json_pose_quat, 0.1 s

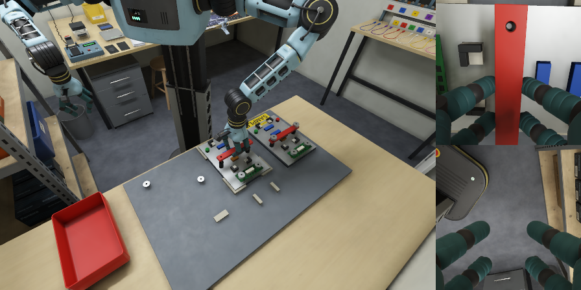R 324 -256 192, -7 -6 -100, 61 -79 0, 31, tips 19 -23 131, 19 24 131, -19 24 131, -19 -23 131. L 275 339 87, 0 2 -100, -62 -78 -1, 16, tips 18 16 130, 19 -16 131, -19 -17 130, -19 15 130. Base. Camera 810 428 716, -64 -19 -75, -27 96 -1
{"right": {"position": [0.324, -0.256, 0.192], "rotation": [0.015, 0.946, 0.321, -0.044], "gripper": 0.031, "thumb": [0.019, -0.023, 0.131], "index": [0.019, 0.024, 0.131], "middle": [-0.019, 0.024, 0.131], "ring": [-0.019, -0.023, 0.131]}, "left": {"position": [0.275, 0.339, 0.087], "rotation": [0.007, -0.944, 0.330, 0.004], "gripper": 0.016, "thumb": [0.018, 0.016, 0.130], "index": [0.019, -0.016, 0.131], "middle": [-0.019, -0.017, 0.130], "ring": [-0.019, 0.015, 0.130]}, "base": [0.000, 0.000, 0.000]}

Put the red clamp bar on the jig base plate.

{"right": {"thumb": [0.019, -0.024, 0.131], "index": [0.019, 0.023, 0.131], "middle": [-0.019, 0.023, 0.131]}, "left": {"position": [0.275, 0.340, 0.081], "gripper": 0.001, "thumb": [0.018, 0.003, 0.125], "index": [0.019, 0.007, 0.120], "middle": [-0.019, 0.006, 0.120], "ring": [-0.019, -0.007, 0.120]}}
